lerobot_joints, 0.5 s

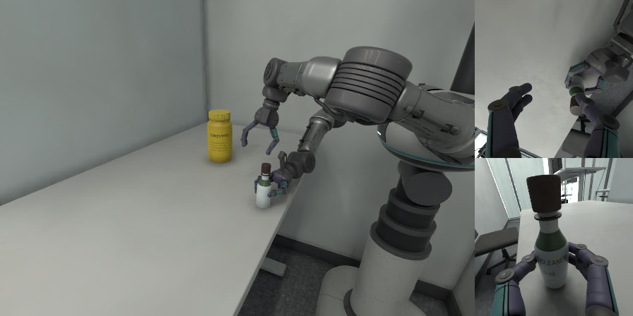R joints 85 -15 53 66 -61 28 76, 356 237 40, 31 94 -14, 95 -32 0, 26, tips 0 -20 96, 8 17 97, -8 17 96. L joints 119 43 69 97 95 85 -121, 393 201 137, 23 13 -96, -96 -13 -25, 50, tips 0 31 96, 8 -30 97, -8 -30 97. Torso joints 188. Camera 206 709 336, 39 -83 -39, -90 -43 2
{"right_j1.pos": 85.3, "right_j2.pos": -15.2, "right_j3.pos": 52.8, "right_j4.pos": 66.4, "right_j5.pos": -61.3, "right_j6.pos": 27.7, "right_j7.pos": 75.8, "right_grip.pos": 31, "right_thumb_x.pos": 0.0, "right_thumb_y.pos": -20.2, "right_thumb_z.pos": 95.6, "right_index_x.pos": 7.6, "right_index_y.pos": 17.0, "right_index_z.pos": 96.5, "right_middle_x.pos": -7.6, "right_middle_y.pos": 17.3, "right_middle_z.pos": 96.2, "left_j1.pos": 118.7, "left_j2.pos": 43.4, "left_j3.pos": 69.4, "left_j4.pos": 97.2, "left_j5.pos": 95.1, "left_j6.pos": 84.9, "left_j7.pos": -120.9, "left_grip.pos": 60, "left_thumb_x.pos": 0.0, "left_thumb_y.pos": 30.9, "left_thumb_z.pos": 96.1, "left_index_x.pos": 7.6, "left_index_y.pos": -30.4, "left_index_z.pos": 96.8, "left_middle_x.pos": -7.6, "left_middle_y.pos": -30.2, "left_middle_z.pos": 97.0, "t1.pos": 187.8}

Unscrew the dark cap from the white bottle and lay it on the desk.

{"right_j1.pos": 85.2, "right_j2.pos": -15.2, "right_j3.pos": 52.8, "right_j4.pos": 66.3, "right_j5.pos": -61.5, "right_j6.pos": 27.7, "right_j7.pos": 75.9, "right_grip.pos": 13, "right_thumb_x.pos": 0.0, "right_thumb_y.pos": 13.2, "right_thumb_z.pos": 76.4, "right_index_x.pos": 7.6, "right_index_y.pos": -10.1, "right_index_z.pos": 81.8, "right_middle_x.pos": -7.6, "right_middle_y.pos": -10.3, "right_middle_z.pos": 81.8, "left_j1.pos": 118.1, "left_j2.pos": 51.8, "left_j3.pos": 71.3, "left_j4.pos": 94.5, "left_j5.pos": 107.2, "left_j6.pos": 92.7, "left_j7.pos": -156.0, "left_grip.pos": 61, "left_thumb_x.pos": 0.0, "left_thumb_y.pos": 30.9, "left_thumb_z.pos": 96.2, "left_index_x.pos": 7.6, "left_index_y.pos": -30.7, "left_index_z.pos": 96.8, "left_middle_x.pos": -7.6, "left_middle_y.pos": -30.4, "left_middle_z.pos": 97.0, "t1.pos": 187.8}
